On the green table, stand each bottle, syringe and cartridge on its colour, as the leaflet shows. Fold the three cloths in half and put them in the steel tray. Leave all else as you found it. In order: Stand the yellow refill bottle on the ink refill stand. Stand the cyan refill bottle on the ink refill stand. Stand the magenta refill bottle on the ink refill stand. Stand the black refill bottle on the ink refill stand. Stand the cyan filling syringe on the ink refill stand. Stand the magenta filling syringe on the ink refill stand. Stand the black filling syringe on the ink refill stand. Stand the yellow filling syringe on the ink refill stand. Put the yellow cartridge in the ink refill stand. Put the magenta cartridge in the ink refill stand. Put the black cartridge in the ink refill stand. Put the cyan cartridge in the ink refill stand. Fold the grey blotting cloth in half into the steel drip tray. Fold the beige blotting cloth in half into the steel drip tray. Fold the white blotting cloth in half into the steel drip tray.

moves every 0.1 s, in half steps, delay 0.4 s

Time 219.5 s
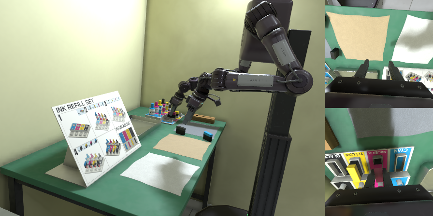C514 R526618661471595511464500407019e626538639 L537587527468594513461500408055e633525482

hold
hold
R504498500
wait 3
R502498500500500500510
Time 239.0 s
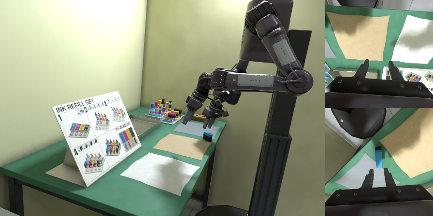C514 R575610581484595527415500448028e623538635 L537587526468594514461500408055e633525482

hold
hold
hold
hold
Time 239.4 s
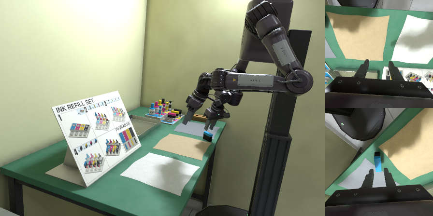C514 R576610579484595527414500449028e623538634 L537587527468594514461500408055e633525482

R502500502
R502500504
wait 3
R502504500
R502508502e506502501
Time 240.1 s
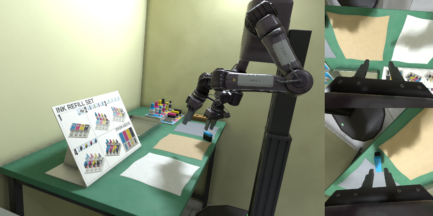C514 R576611579484595527414500449028e623538635 L537587527468594514461500408055e633525482

R502512502e510502499
R502518502e517504492
R502524502500502500500e520504485
R504528501
R502524502
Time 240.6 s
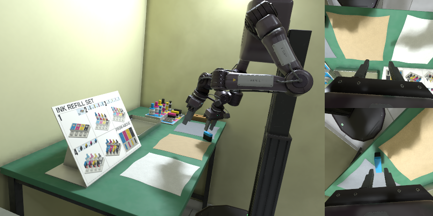C514 R576612579484595527414500449028e625538634 L537587527468594514461500408055e633525482

R502520502
R502516502
R502510502
hold
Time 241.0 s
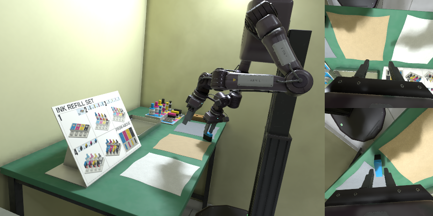C514 R576618579485595527413500450028e629539631 L537587527468594514461500408055e633525482

R502500500
hold
hold
R502498502500500500495
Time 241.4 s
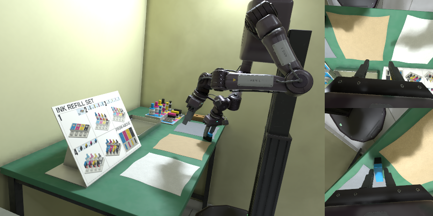C514 R576621579485595527413500450028e631540630 L537587527468594514461500408055e633525482

hold
R502500502500500500495
R502500502500500500495
hold
R502498500500500500495
hold
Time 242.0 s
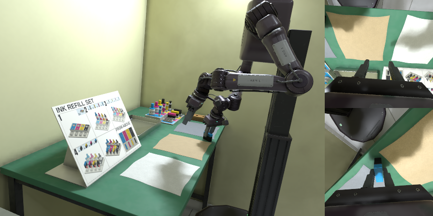C514 R576621579485595527413500450023e630540630 L537587527468594514461500408055e633525482

R502500502498500500495
hold
R502500502500500500495
R502500502500500500504
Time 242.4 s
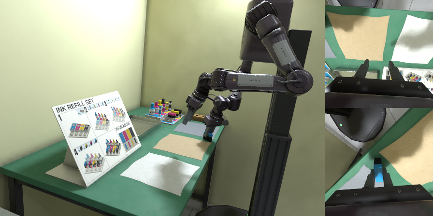C514 R576621579485595527413501450020e630540629 L537587527468594514461500408055e633525482

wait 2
R502490502
R502480502
R499470504
R495462511502498500500
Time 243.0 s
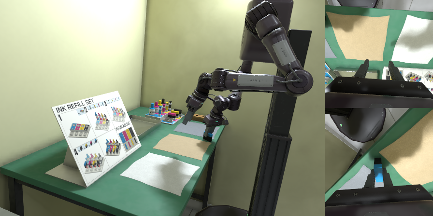C514 R576621579485595527413500450019e631540630 L537587527468594514461500408055e633525482

R481466528502492500500
R467478546500486500500
R457486560498482500500
R452492568500478502500
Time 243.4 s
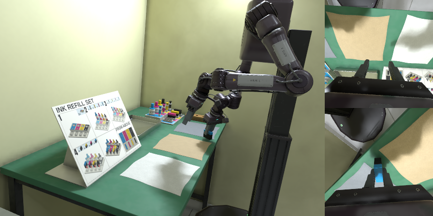C514 R576616580485595526414500450019e627539634 L537587527468594514461500408055e633525482

R448494573500478502500
R447496573500478502500
R448496571500478502500
R448494571500478500500
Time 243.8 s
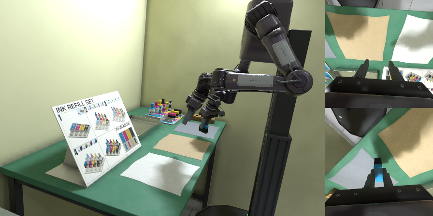C514 R567611591482595524420500440019e632537641 L537587527468594514461500408055e633525482

R448494571500480500500
R446494571500478502500
R448494571500478502500
R448494571500480500500
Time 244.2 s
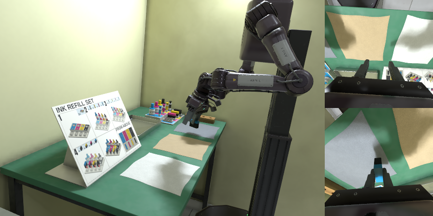C514 R555610607478595521432500427019e640537641 L537587527468594514461500408055e633525482

R448496569500480500500
R446494569500480502500
R444498565500482502500
R441502560500484500500
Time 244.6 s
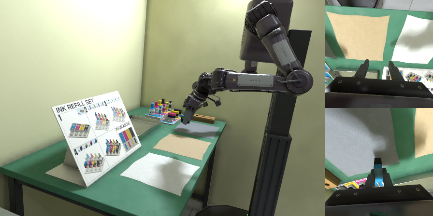C514 R543609622474595517445500417019e641538637 L537587527468594514461500408055e633525482

R442506551500488500500
R449510541500492500500
R467514526
R486516514500498502500
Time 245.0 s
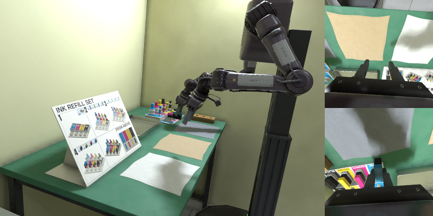C514 R530609637472595513457500410019e633539635 L537587527468594513461500408055e633525482

R499514504
R502508500
R502504500
hold
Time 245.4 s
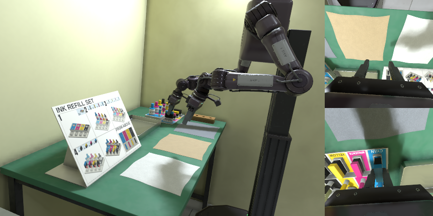C514 R520613645472595512462500407019e624538635 L537587527468594513461500408055e633525482

hold
hold
hold
hold
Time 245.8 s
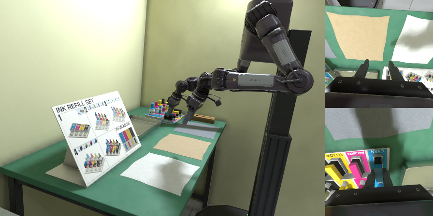C514 R520615645471595512463500407019e623538635 L537587527468594513461500408055e633525482

hold
R502500502
R500502502
R500504500
R502508498
R502510500
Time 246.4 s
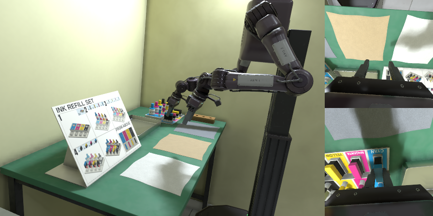C514 R520615645471595512463500407019e623538635 L537587527468594513461500408055e633525482

R502512500
R502510500
R502506500
R502502500
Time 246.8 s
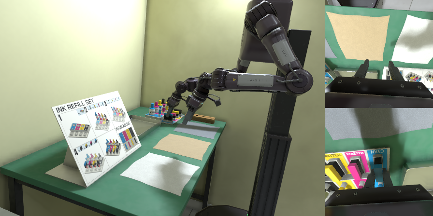C514 R520617645471595512463500407019e623538635 L537587527468594513461500408055e633525482

hold
hold
R502498502500500500510
R502498502500500500509
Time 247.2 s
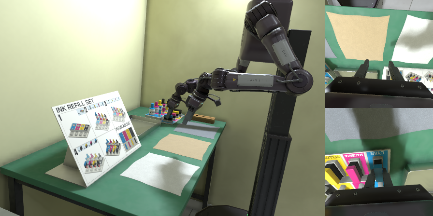C514 R520618645471595512463500407019e622538635 L537587527468594513461500408055e633525482

hold
hold
hold
hold
hold
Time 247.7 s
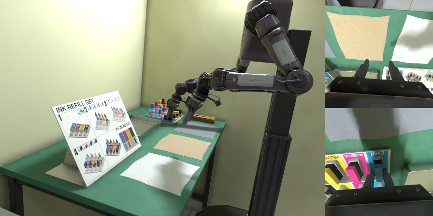C514 R520618645471595512463500407028e622538635 L537587527468594513461500408055e633525482

hold
R504488498
R508476497
R512464497e517502508
R514454496
R512460497
R510472497
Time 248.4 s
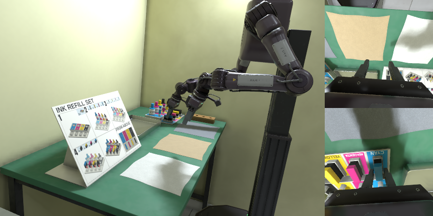C514 R521616645471595512463500407028e623538635 L537587527468594513461500408055e633525482

R506484497
hold
hold
hold
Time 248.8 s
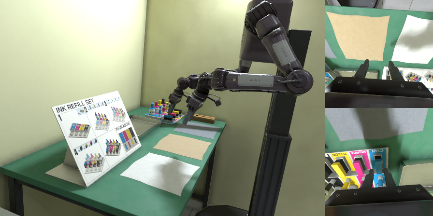C514 R523608644471595512463500407028e628538636 L537587527468594513461500408055e633525482

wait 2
R506500499502496498500
R514504498501488496500e505502495
R524506499503478496500e513502488
R534506496503470494500e519502488
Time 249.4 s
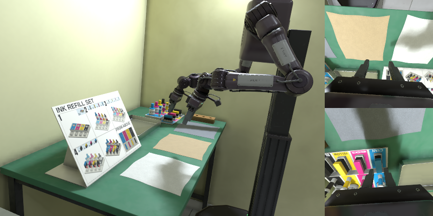C514 R523607644471595512463500407028e628538636 L537587527468594513461500408055e633525482

R542508497505464489500e523504487
R550510498506456487500e526506483
R556512499506450487500e530504482
R563512502506446487500e534502480
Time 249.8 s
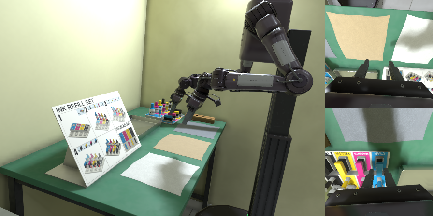C514 R527608644473596509478503403028e631539634 L537587527468594513461500408055e633525482

R569512504504442487500e536500478
R573510505504440487500e538500477
R576510509506440487500e538498479
R576510509504440487500e538496477
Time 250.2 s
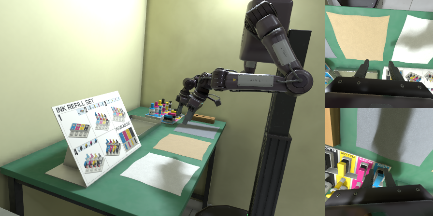C514 R539611644480598505516508402028e638540630 L537587527468594513461500408055e633525482

R576508511504440487500e536496479
R574504513503444488500e536494481
R570504512503450490500e532494482
R562502511501456492500e528494484
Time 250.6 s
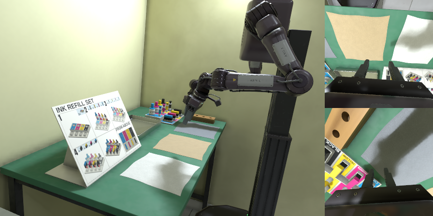C514 R556613645488599501559508419028e647539625 L537587527468594513461500408055e633525482

R554500510501462492500e523494487
R543500509501470492500e517494490
R531500506501478494500e513496492
R520500502500488498500e507498495
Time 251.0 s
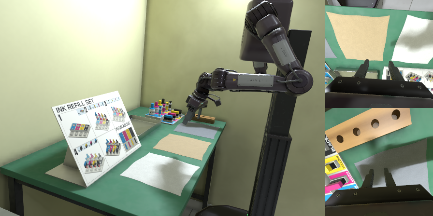C514 R571614648496600500586504449028e655538621 L537587527468594513461500408055e633525482

R508500499500496500500e504500500
hold
hold
hold
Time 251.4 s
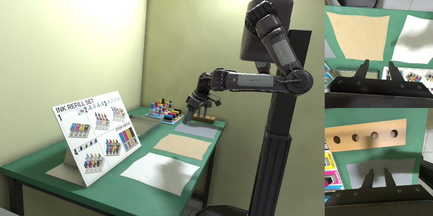C514 R578615649500600500593500464028e658537619 L537587527468594513461500408055e633525482

L502502504502496500500
L502510516505488495500e495506507
L504524532511478491500e486514514
L504536552514466486500e481520523
L507544572518454482500e476526531
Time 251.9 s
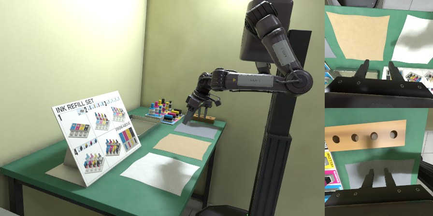C514 R578615649500600500594500465028e658537619 L537587527468594513461500408055e633525483

L513548591521444475500e468530538
L521550606519438472500e461532545
L529550617516436470500e458530552
L535546625512436468500e453528556
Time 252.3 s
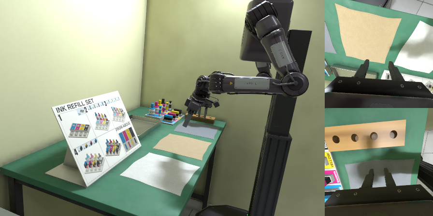C514 R578615649500600500594500465028e658537619 L538593536473595516482511402055e629530488

L542540628506436469500e449526559
L547532621499438472500e447520559
R502498500 L547524607493442477500e449516559
L545518591490446481500e451510556
